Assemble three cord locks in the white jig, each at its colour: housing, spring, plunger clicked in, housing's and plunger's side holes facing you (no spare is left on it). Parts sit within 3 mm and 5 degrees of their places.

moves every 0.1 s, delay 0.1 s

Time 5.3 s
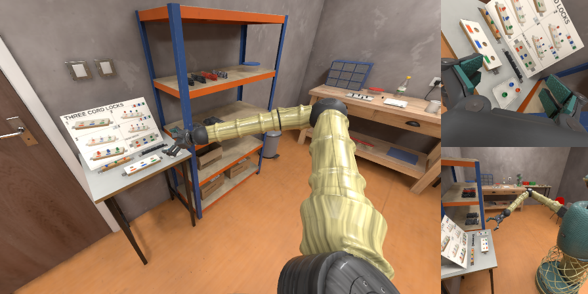C535 R431619433418540540519454587112e590558384

R491503504489518507500
R493503503489519505500
R495502503488519502500
R498501503487519500500
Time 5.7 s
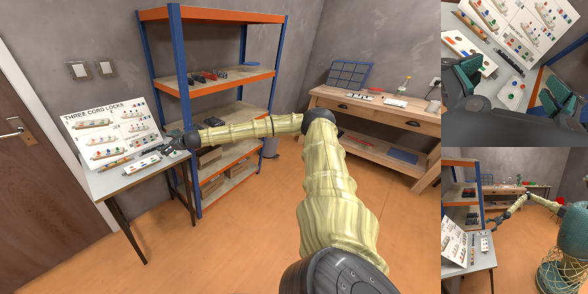C535 R428620435427542554546472584112e586568387

R499500502486519499500
R500500501485518497500e478480505
R501499501485517496500
R503498502485517495500
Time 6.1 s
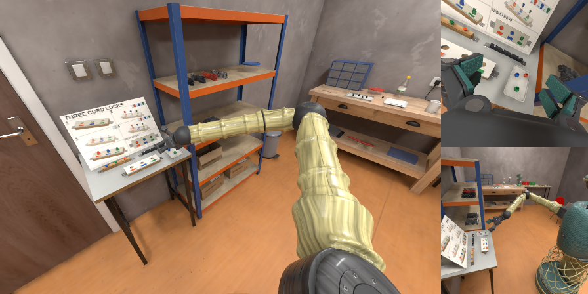C535 R427621436444556561568488573112e577564389

R505499501484516495500
R506499502485514495500
R505499502487511495500
R502499500491507497500
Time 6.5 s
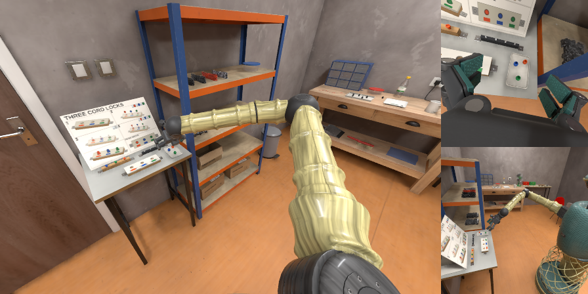C535 R430620438461572558582498557112e569557391

R501499499495504498500
R501499500
R501499500499501499500
hold
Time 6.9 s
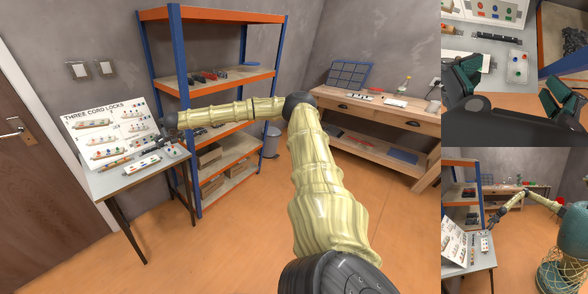C535 R430620438466577554585500553112e567555391

hold
hold
R499502503500502500500
R498504507500505500500
R496508514500509500500
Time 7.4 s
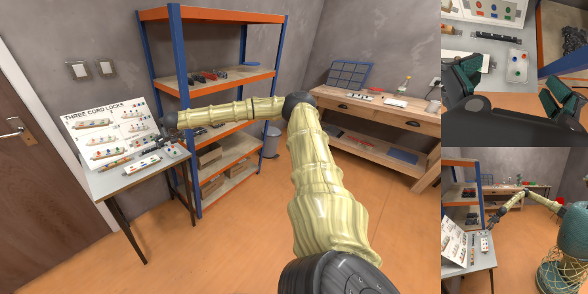C535 R430620438467577555586500551112e566555391

R495510521500513500479
R494513525500516500500
R494513527501518500460e470506505
R494513528501518500470e467508505
